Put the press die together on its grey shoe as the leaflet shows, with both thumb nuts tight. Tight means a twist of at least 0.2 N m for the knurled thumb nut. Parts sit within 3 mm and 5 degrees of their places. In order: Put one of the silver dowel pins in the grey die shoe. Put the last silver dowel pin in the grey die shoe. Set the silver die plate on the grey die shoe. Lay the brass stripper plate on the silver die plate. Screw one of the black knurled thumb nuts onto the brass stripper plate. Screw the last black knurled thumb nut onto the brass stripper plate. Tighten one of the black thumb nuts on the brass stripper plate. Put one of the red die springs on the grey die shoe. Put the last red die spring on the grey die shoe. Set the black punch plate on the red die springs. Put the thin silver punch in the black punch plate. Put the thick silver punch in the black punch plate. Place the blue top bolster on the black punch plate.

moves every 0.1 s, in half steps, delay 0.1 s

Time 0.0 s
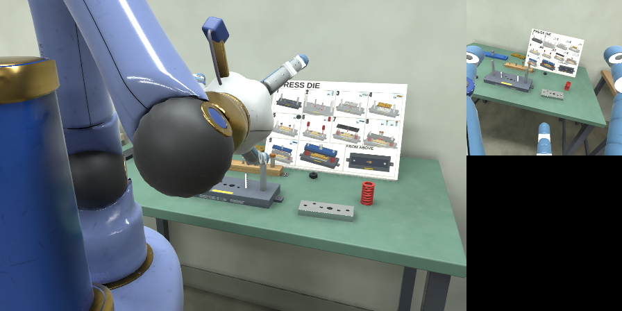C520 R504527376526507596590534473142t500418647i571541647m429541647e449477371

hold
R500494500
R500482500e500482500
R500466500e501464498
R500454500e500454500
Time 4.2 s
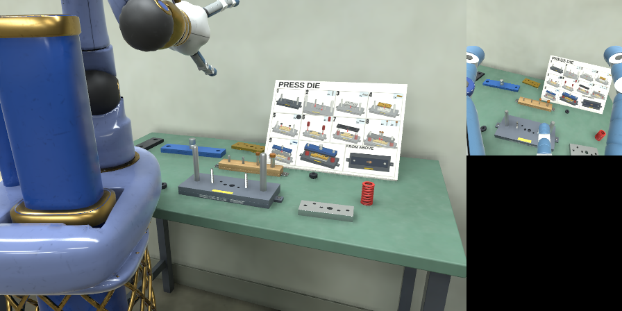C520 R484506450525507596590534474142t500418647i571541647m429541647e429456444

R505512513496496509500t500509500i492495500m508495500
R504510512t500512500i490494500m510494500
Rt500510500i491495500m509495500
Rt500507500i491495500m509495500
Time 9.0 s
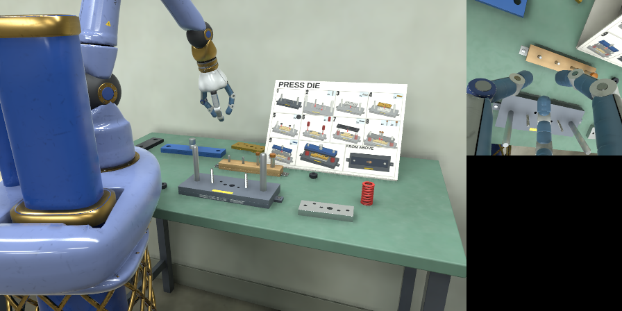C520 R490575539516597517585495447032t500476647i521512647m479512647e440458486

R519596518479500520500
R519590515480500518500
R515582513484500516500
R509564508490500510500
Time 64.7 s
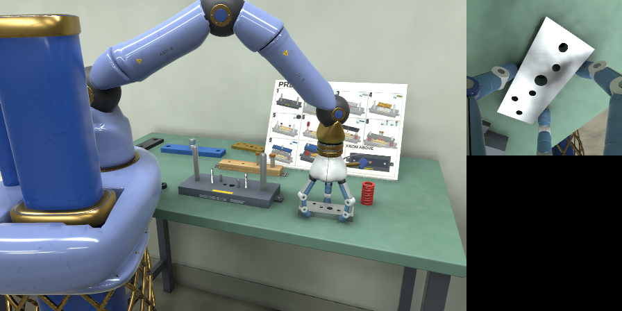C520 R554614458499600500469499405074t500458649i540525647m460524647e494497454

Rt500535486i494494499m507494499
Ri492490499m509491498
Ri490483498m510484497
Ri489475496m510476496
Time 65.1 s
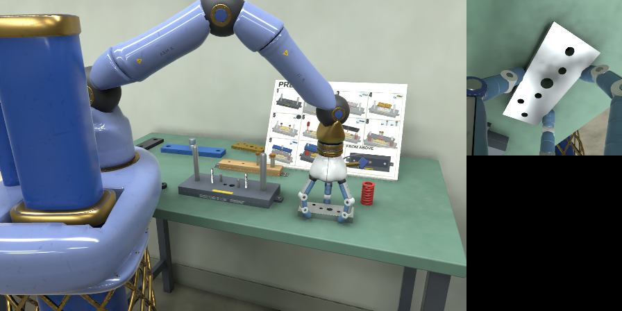C520 R554614458499600499469499405072t500466647i540530647m461530647e494497454

Rm512475496
Ri488475496
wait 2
R501490503
R501480503e492488490
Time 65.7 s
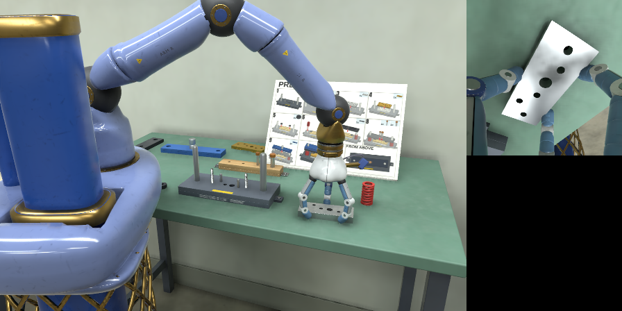C520 R554614458499600499468499405071t500465647i539528646m462528647e494497454

R500460500
R499440497
R499412502
R494398508
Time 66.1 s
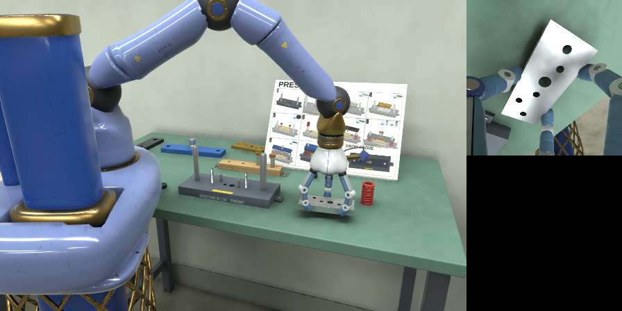C520 R554605458499600499469499405071t500464647i540527647m462527647e490490453

R482396522500502500500
R468404536e454440514
R451414549502502501500
R438426552502504501500
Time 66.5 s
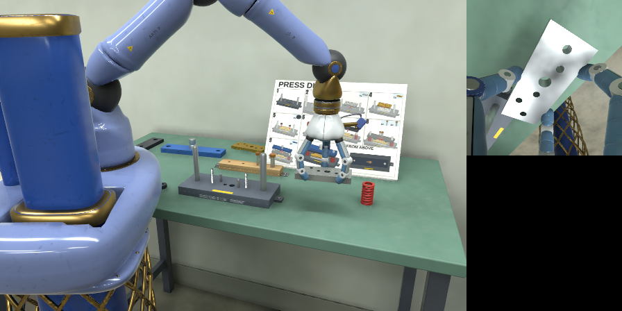C520 R551587462500600499468499405071t500464647i540527647m462527647e482481456

R427440556
R421452555499504502500
R414460555
R410468552501504503500
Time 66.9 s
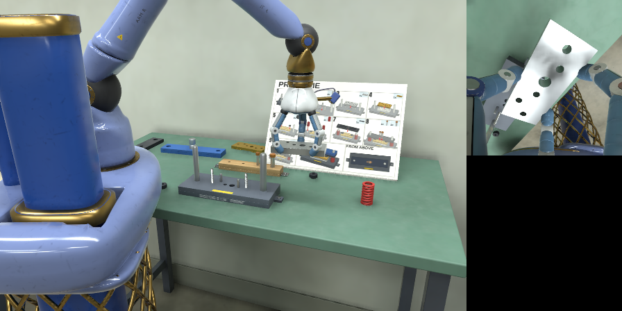C520 R536575473500600499466499406071t500464647i540527647m462527647e469468461

R407476550
R405484549502504501500e432468514
R402492544e434472511
R401504541e442478513
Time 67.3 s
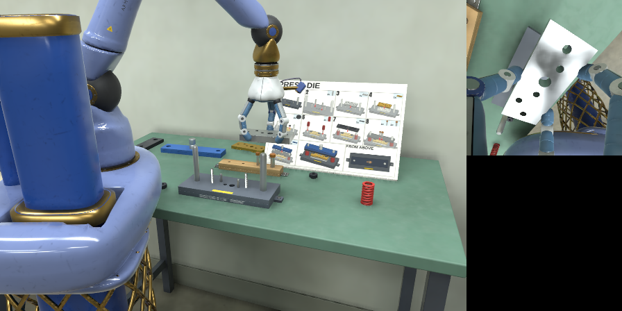C520 R517571484500600499463499407071t500464647i540527647m462527647e454459465

R405522539499502502500e455486515
R417538532
R445558520501502503500
R473570508
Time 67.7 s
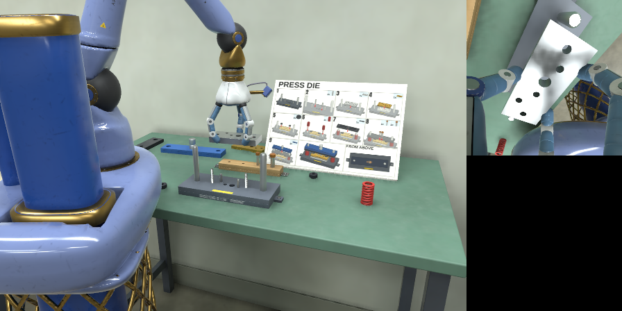C520 R495577492500600499462499408071t500464647i539527647m462527647e446456469

R491568503
R497554501
R498536499501500498500
R500522500
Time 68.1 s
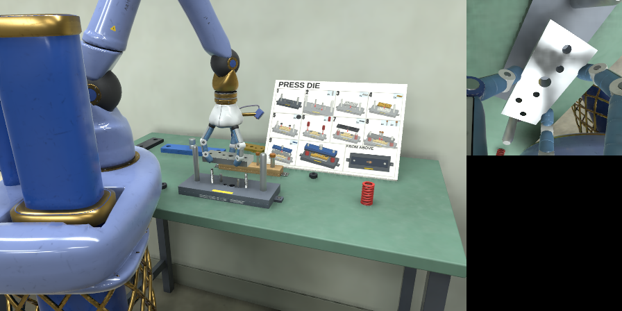C520 R493592493499600499462498408071t500463647i540527647m462527647e457461471

R500508500
hold
hold
hold
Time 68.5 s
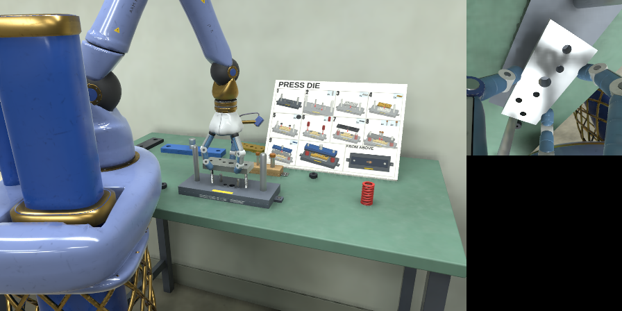C520 R493594493499600499462499408071t500463647i540527647m462527647e458462472

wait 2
R500498500499500502500
R501502503497502501500
R501506503
R499506502
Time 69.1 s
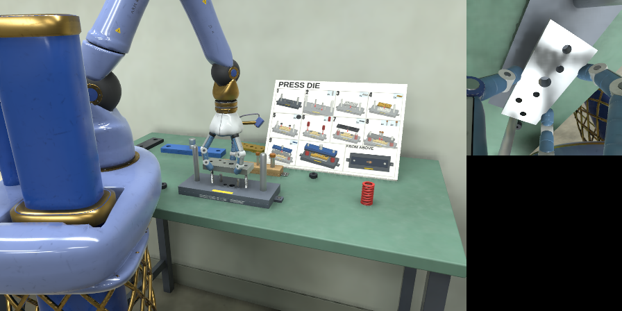C520 R494595493499600498461498408071t500463647i540527647m462527647e459462473

R498506499
R500506500
R500504500500500500500
R500504500
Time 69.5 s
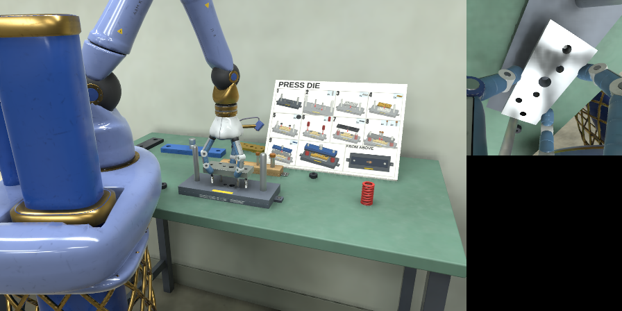C520 R494598493499600498461498408071t500463647i540527647m462527647e461463474

R500506500
R500506500
R500506500
R500504500
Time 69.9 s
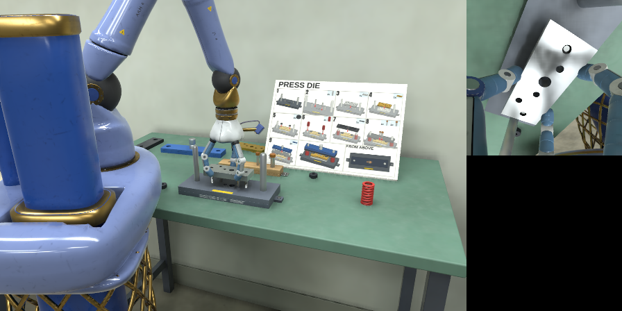C520 R494600493499600498461497408071t500463647i540527647m462527647e463465475

R500504500
R498506499
R498506499
R500504500
